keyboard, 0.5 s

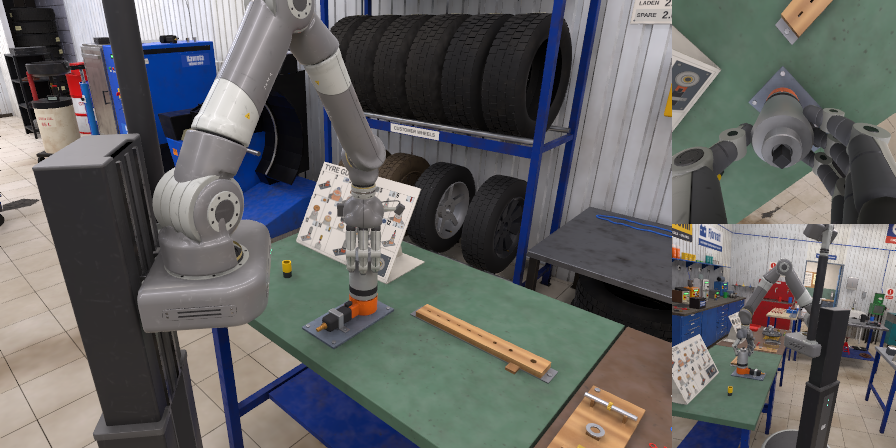R 58 588 1104, 0 100 -1, -5 -1 -100, 68, tips 0 -49 175, 30 31 178, 0 43 178, -30 31 178. Base. Camera 752, -1 40 91, 100 2 0

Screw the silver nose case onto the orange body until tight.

> a1 w1 e43 x15
